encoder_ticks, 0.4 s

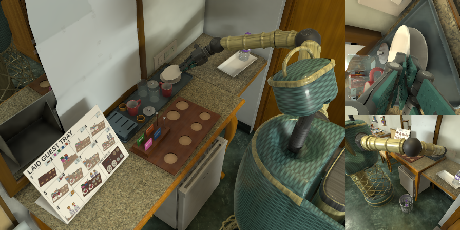R joints 104 65 52 85 -20 -32 12, 869 -452 835, 52 63 -58, -37 -44 -82, 4. Torso joints 569. Base. Camera -113 799 2178, 44 -52 -74, -76 -65 0
3237,2789,2645,3011,1818,1679,2187,4,569,0,0,2048

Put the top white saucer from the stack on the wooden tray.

3208,2836,2719,3070,1887,1674,2103,0,569,0,0,2048
